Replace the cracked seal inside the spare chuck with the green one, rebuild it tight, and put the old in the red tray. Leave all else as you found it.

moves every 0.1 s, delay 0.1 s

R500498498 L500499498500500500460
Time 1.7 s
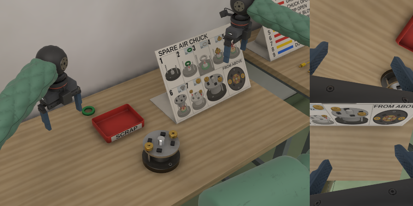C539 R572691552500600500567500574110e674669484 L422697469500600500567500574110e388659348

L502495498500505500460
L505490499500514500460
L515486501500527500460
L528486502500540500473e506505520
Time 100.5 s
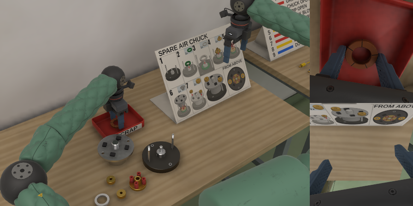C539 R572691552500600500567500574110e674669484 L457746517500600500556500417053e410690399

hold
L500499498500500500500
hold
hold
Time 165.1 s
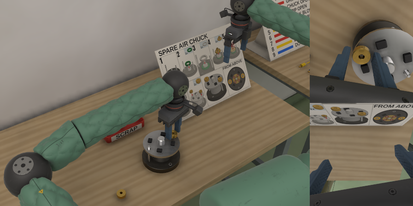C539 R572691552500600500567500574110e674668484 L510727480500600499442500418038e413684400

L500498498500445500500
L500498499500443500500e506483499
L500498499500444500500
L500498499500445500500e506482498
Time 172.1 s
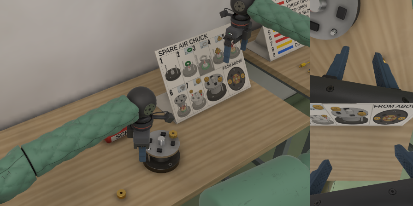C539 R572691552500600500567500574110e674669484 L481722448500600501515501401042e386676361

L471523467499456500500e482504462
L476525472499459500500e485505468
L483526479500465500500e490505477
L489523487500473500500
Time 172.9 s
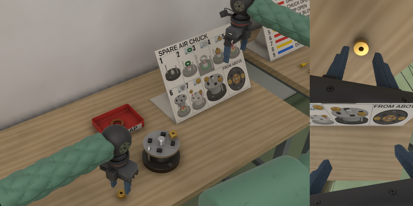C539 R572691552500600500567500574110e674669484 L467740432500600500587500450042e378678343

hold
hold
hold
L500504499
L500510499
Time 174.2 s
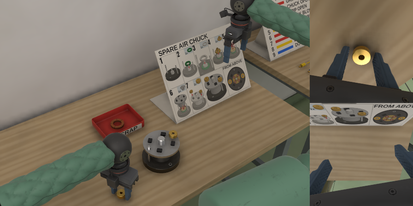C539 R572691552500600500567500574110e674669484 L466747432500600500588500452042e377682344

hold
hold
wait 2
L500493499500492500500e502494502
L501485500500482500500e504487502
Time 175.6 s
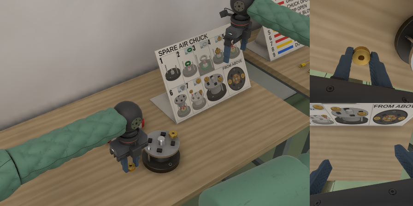C539 R572691552500600500567500574110e674669484 L476727446500600499573500568029e391656354

L521485530501447500500e533470527
L520489529501449500500e534473527
L518494525501456500500e531479525
L514499520501464500500e526485522
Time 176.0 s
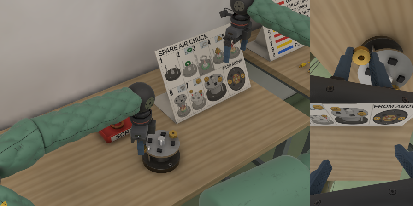C539 R572691552500600500567500574110e674669484 L485721459500600499504501600029e405642363

L508503512500476500500e518492516
L504504505500485500500e511497512
L501502500501493500500e504502508
L500500499501497500500
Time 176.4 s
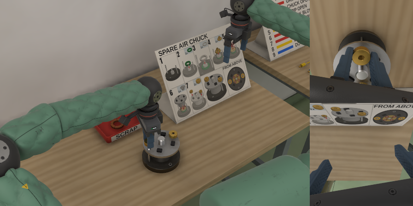C539 R572691552500600500567500574110e673668484 L489722466500600499465501593029e413637368

hold
hold
hold
L501499499
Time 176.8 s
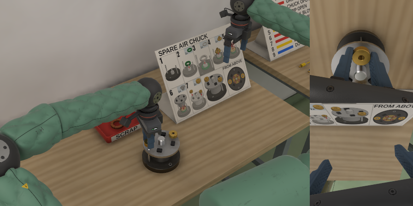C539 R572691552500600500567500574110e674668484 L489723466500600500462500592029e413636369

L501501499
L500503498
L500503498
L500503498
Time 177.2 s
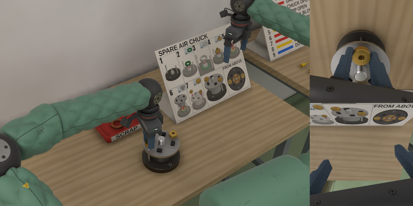C539 R572691552500600500567500574110e674668484 L489724466500600500462500593029e413637369

L500503499
L500503499
L500502499
L500501499
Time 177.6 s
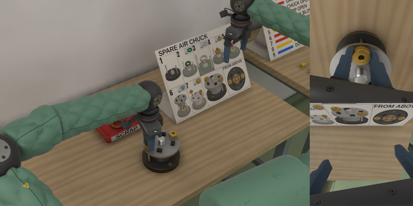C539 R572691552500600500567500574110e674668484 L489726466500600500462500593029e413638370

hold
hold
L500500499500521500500
L500501499500543500500e487527511
L500501499500554499500
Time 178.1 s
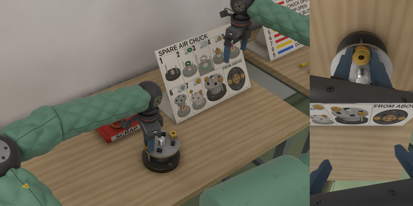C539 R572691552500600500567500574110e673669484 L489726466500600499473500596029e412640370

L500501499501558499500e485534512
L500501499501559500500
L501501499500557500500
L501500499500558500500e490532513
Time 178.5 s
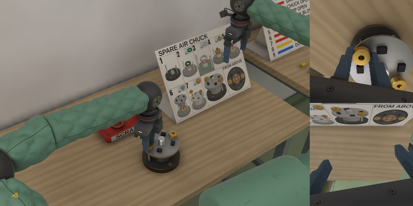C539 R572691552500600500567500574110e673669484 L489726466500600500554500584029e405652373

L501500499500557499500
L501500499500556500500e493529511
L501500499500558500500
L501500499500556500500e495528511
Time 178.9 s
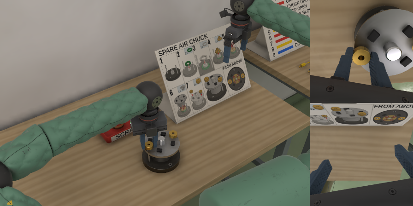C539 R572691552500600500567500574110e674669484 L489726466500600500599500514029e400664376

L500500499500558500500
L500500499500556500500e497526511
L500500499500557500500
L500500499500557500500e498523509
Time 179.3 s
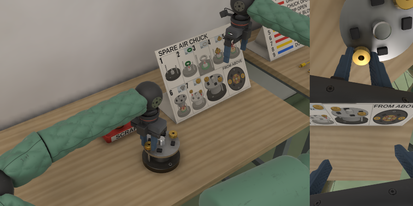C539 R572691552500600500567500574110e674669484 L489726466500600500576500435029e398674379

L500500499500557500500
L500500499500557500500e499522508
L500500499500557500500
L500500499500557500500
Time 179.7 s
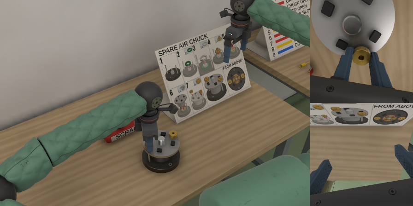C539 R572691552500600500567500574110e674669484 L489726466500600500490500401029e396685382

L500500499500555500500e501520508
L500500499500554500500
L500500499500553500500e502518508
L500500499500555500500
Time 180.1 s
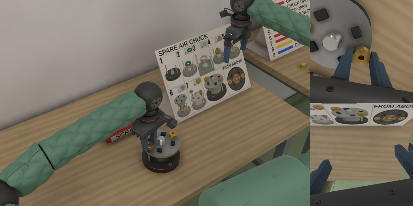C539 R572691552500600500567500574110e673669484 L489726466500600500426500432029e396691383

L500500499500553500500e502505504
L500501499500546500510e502490500
L500501499500516500509
L500500499500480500500e503491501
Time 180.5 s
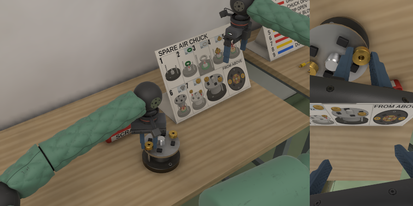C539 R572691552500600500567500574110e674669484 L489726466500600500400500502029e396691383

L500500499500457500500
L500498499500447500500e503485499
L500497498500444500500
L500497498500443500500e505481499
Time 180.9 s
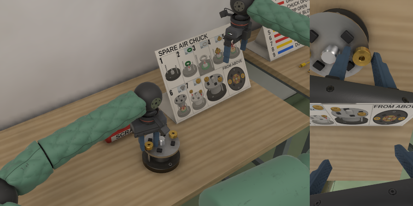C539 R572691552500600500567500574110e674669484 L489727466500600500418500442038e396684381

L500498498500445500500
L500498499500444500500
L500499499500444500500e505484499
L500499499500443500500
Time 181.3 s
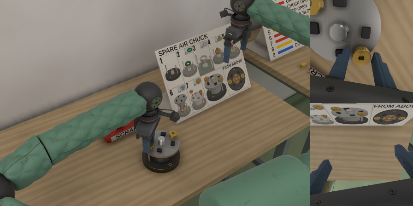C539 R572691552500600500567500574110e674669484 L489727466500600500478500402038e397678380

L500497498500443500500e507479498
L500498498500445500500
L500498499500443500500e509478498
L500498499500445500500
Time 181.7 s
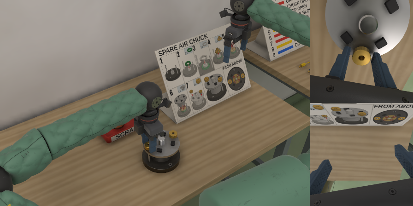C539 R572691552500600500567500574110e674669484 L489726466500600500560500420038e399667377

L500497499500445500500e510478499
L500498498500444500500
L500498498500443500500e513476498
L501499498500444500500
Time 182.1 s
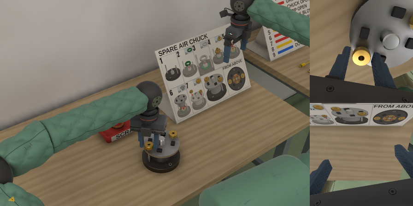C539 R572691552500600500567500574110e674668484 L489726466500600500600500492038e403656374

L500498499501443500500e516474498
L500498499501443500500
L500498498500442500500e520473499
L500498498500441500500
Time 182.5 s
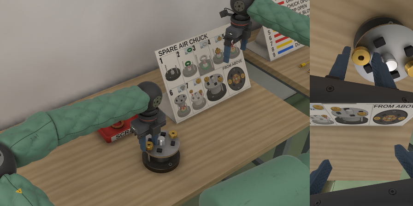C539 R572691552500600500567500574110e674668484 L489726466500600500571500570038e409644371

L500497499500442500500e525471499
L500498499500440500500
L500498499500447500482e527474500
L500499498501469500500
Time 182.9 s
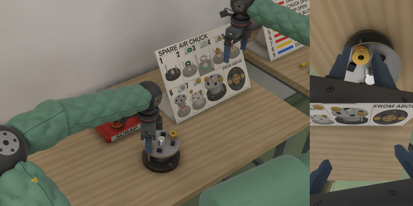C539 R572691552500600500567500574110e673668484 L489726466500600500489501599038e419630368

hold
L499498499500499500500
hold
hold
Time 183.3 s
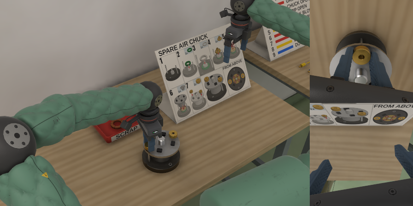C539 R572691552500600500567500574110e673668484 L489726466500600500462500592029e424625367

L500498499500504500500
L500498499500522500500
L500498499500541500500e479527511
L500498499500553500500
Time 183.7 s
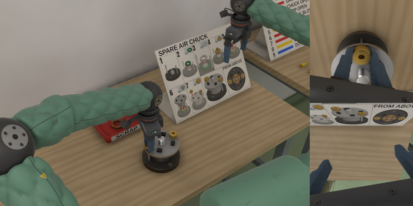C539 R572691552500600500567500574110e673668484 L489726466500600500475500597029e421627367

L500498499500558500500e476537513
L500498499500559499500e478537513
L500498499500559499500
L500498499500559500500e483536513
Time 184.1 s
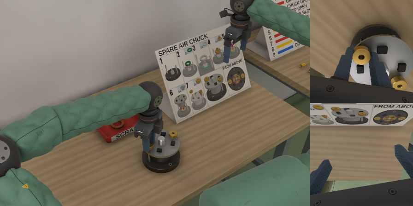C539 R572691552500600500567500574110e673668484 L489726466500600500554501584029e411641370

L500498499500559500500e486533512
L500498499500557499500
L500498499500557499500e489532512
L500498499500556500500
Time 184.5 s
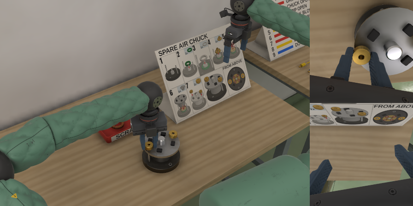C539 R572691552500600500567500574110e674668484 L489726466500600500599500511029e404654374

L501498500500556499500e492529511
L501498499500557499500
L501499499500556500500e494529511
L501499499500556499500e496526510
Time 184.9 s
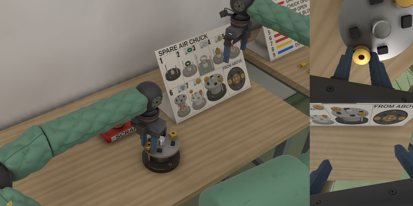C539 R572691552500600500567500574110e674669484 L489726466499600500574500432029e400665376

L501499499500556499500
L501499499500556499500e497526510
L501499499500557499500
L501499499500556500500e498524509
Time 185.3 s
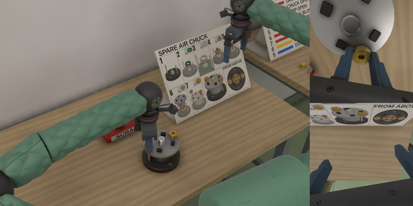C539 R572691552500600500567500574110e674669484 L489726466500600500498500400029e397675379

L501498499500557500500
L501498499500556500500e500521509
L501498499500555500500
L501498498500553500500
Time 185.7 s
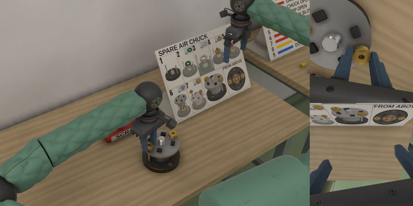C539 R572691552500600500567500574110e674669484 L489726466500600500417500444029e396686382

L501498498500552500500e501519508
L501498498500543500510
L501498498500508500509
L500498498500473500500e502495501
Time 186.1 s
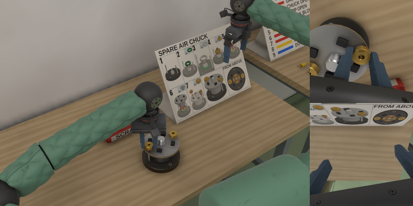C539 R572691552500600500567500574110e674669484 L489726466500600500400500505038e396691383

L500499499500454500500e503488500
L500499499500445499500e503486499
L500498499500443499500
L500499498500443500500e504482498
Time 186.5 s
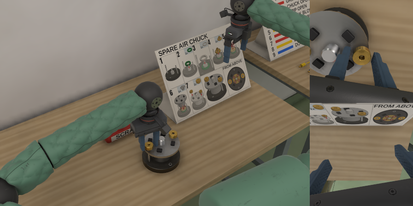C539 R572691552500600500567500574110e674669484 L489726466500600500421500439038e396684381

L500498498500444500500
L500498499500443500500e505482499
L500498499500443500500
L500498499500445500500e506482499
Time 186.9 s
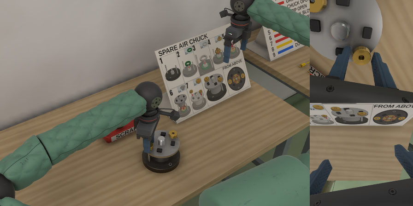C539 R572691552500600500567500574110e674669484 L489726466500600500483500401038e397677379

L500498498500444500500
L500498498500443500500e508479498
L500499498500444500500
L500498499500443500500e509478498
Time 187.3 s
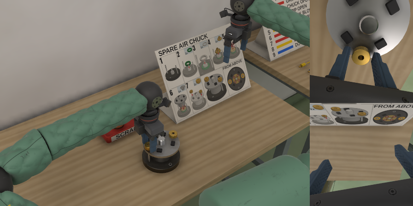C539 R572691552500600500567500574110e674669484 L489726466500600500562500422038e399668377

L500498499500444500500
L500498499500443500500e511477498
L500498498500444500500
L500497498500443500500e514475498
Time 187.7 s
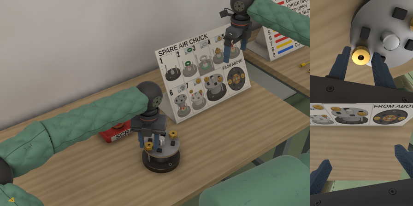C539 R572691552500600500567500574110e674669484 L489726466500600500600500495038e403657374

L500498499501444500500
L500498499501442500500e518473498
L501499498500442500500
L501498498500440500500e522471499
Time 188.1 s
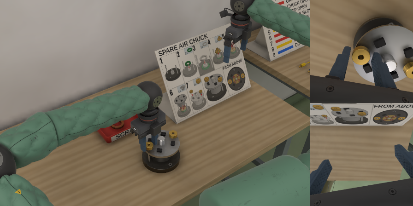C539 R572691552500600500567500574110e674669484 L489726466500600500569500573038e409644371

L500498499500440500500
L499498499500440500500e527470498
L500499498500451500482
L500498498501474500500
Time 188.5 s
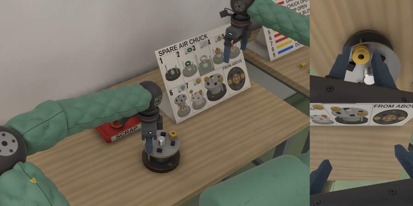C539 R572691552500600500567500574110e674669484 L489726466500600499485501599038e419630368

hold
L499499498500499500500
hold
hold
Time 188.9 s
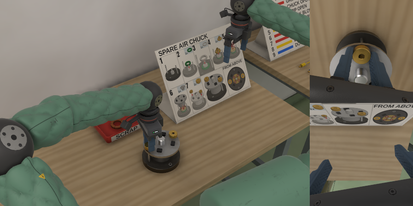C539 R572691552500600500567500574110e673668484 L489726466500600500461500592029e422626367

L499499498500522500500e491515509
L499499498500544500500
L499499498500555500500e476535513
L499499499500559500500
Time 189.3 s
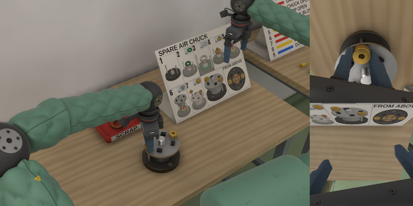C539 R572691552500600500567500574110e673668484 L489726466500600500492500600029e418631368

L499499499500560500500e479538514
L499499499500561500500
L499499500500558500500e484535513
L500499500500559500500
